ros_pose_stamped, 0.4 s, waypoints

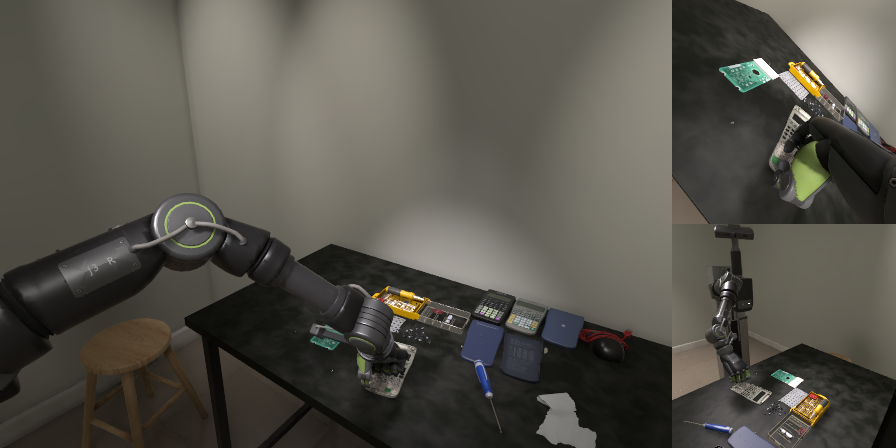R 574 -334 21, -10 4 -99, 98 18 -9, 6, tips 18 36 97, 21 65 96, 6 50 70, -12 46 63, -26 44 58. Camera 58 -644 567, 74 57 -35, 61 -79 0
pose: {position: {x: 0.5735, y: -0.3339, z: 0.0209}, orientation: {x: -0.638, y: -0.768, z: 0.018, w: 0.050}}
gripper: {position: 0.0059}
thumb: {thumb_x: 0.0181, thumb_y: 0.0355, thumb_z: 0.0972}
index: {index_x: 0.0211, index_y: 0.0653, index_z: 0.0965}
middle: {middle_x: 0.0065, middle_y: 0.0501, middle_z: 0.0703}
ring: {ring_x: -0.0118, ring_y: 0.0462, ring_z: 0.0632}
little: {little_x: -0.0262, little_y: 0.0439, little_z: 0.0578}

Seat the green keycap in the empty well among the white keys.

pose: {position: {x: 0.5562, y: -0.3277, z: 0.0776}, orientation: {x: -0.637, y: -0.769, z: 0.017, w: 0.052}}
gripper: {position: 0.0248}
thumb: {thumb_x: 0.0181, thumb_y: 0.0226, thumb_z: 0.0975}
index: {index_x: 0.0191, index_y: 0.0775, index_z: 0.0976}
middle: {middle_x: 0.0065, middle_y: 0.0502, middle_z: 0.0697}
ring: {ring_x: -0.0118, ring_y: 0.0462, ring_z: 0.0633}
little: {little_x: -0.0261, little_y: 0.0440, little_z: 0.0574}
